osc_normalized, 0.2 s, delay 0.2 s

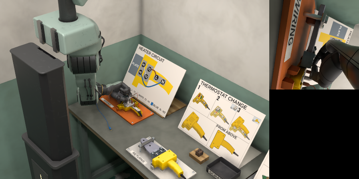R 595 317 65, 43 -81 -39, 90 43 10, 0, tips 21 45 128, 25 66 131, 8 54 76, -14 52 67. Camera -674 -1139 1396, 56 62 -55, 74 -67 -1

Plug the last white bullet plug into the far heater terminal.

[0.000, 0.000, -0.029, 0.000, 0.000, 0.000, 1.00, 0.000, 0.000, 0.000, 0.000, 0.000, 0.000, 0.000, 0.000, 0.000, 0.000, 0.000, 0.000]
